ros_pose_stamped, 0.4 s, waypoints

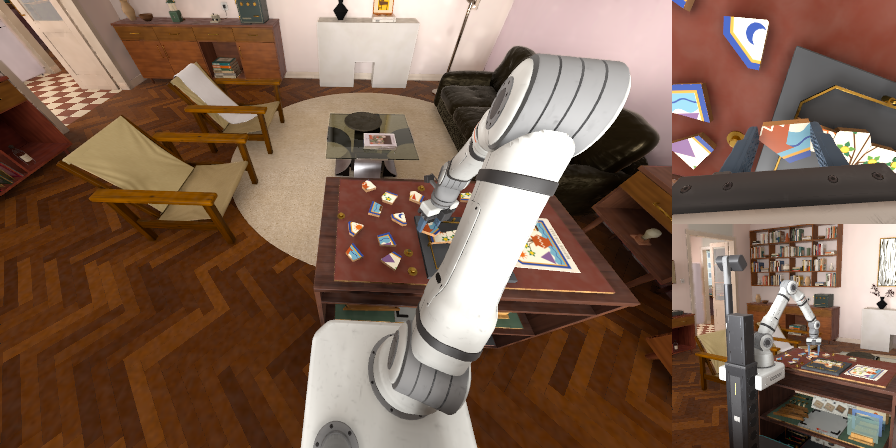R 503 -147 906, 0 0 -100, 40 -92 0, 59. Base. Head 3 52. Camera -1 154 1530, 62 3 -78, 5 -100 0
pose: {position: {x: 0.5034, y: -0.1470, z: 0.9061}, orientation: {x: 0.979, y: 0.206, z: 0.001, w: 0.001}}
gripper: {position: 0.0588}
base: {forward: 0.0000, left: 0.0000, turn_left: 0.000}
head: {pan: 0.052, tilt: 0.900}

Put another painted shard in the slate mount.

pose: {position: {x: 0.4388, y: -0.2473, z: 0.8995}, orientation: {x: 0.999, y: -0.035, z: -0.001, w: 0.003}}
gripper: {position: 0.0550}
base: {forward: -0.0001, left: 0.0000, turn_left: 0.000}
